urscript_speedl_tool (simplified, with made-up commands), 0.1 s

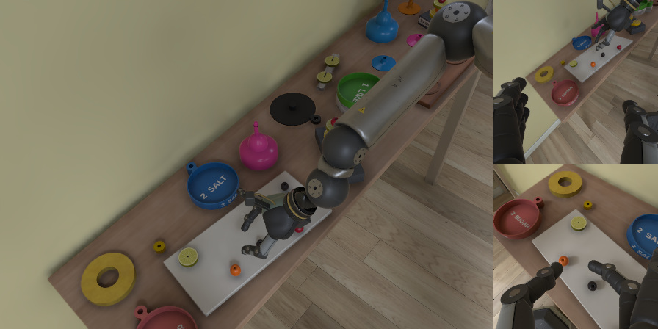R -72 834 466, -67 74 1, -2 -3 100, 34, tips 0 -27 145, 23 101 131, 0 25 146, -23 102 129. L -122 694 119, -18 52 84, 95 32 0, 126, tips 0 76 145, 23 -74 147, 0 -74 147, -23 -74 147. Base. Camera 1816, -7 78 62, 100 9 0

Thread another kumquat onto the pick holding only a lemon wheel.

right: speedl(in_tool([-0.018, -0.084, 0.150, 0.13, 0.02, -0.17]), a=5)
right: rq_move(185)
right: set_thumb([0.000, 0.000, 0.000])
right: set_index([0.000, 0.000, 0.000])
right: set_middle([0.000, 0.000, 0.000])
right: set_ring([0.000, 0.000, 0.000])
left: speedl(in_tool([0.000, 0.000, 0.000, 0.00, 0.00, 0.00]), a=5)
left: rq_move(0)
left: set_thumb([0.000, 0.000, 0.000])
left: set_index([0.000, 0.000, 0.000])
left: set_middle([0.000, 0.000, 0.000])
left: set_ring([0.000, 0.000, 0.000])
set_base([0.000, 0.000, 0.00])
